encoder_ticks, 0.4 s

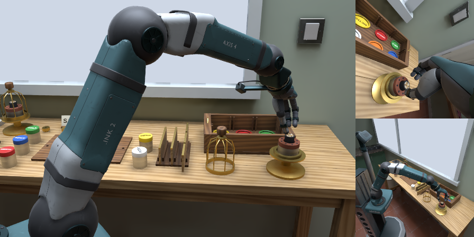R joints 0 23 87 29 -24, 696 5 142, 10 -24 -97, 94 33 2, 37, tips 15 21 124, 24 73 126, 6 73 126. Torso joints 492. Camera -57 -495 516, 55 74 -38, 80 -60 -1
2043,2310,3041,2381,1777,37,15,21,124,24,73,126,6,73,126,492

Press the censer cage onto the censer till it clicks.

1992,2202,3159,2389,1918,37,15,21,124,24,73,126,6,73,125,492
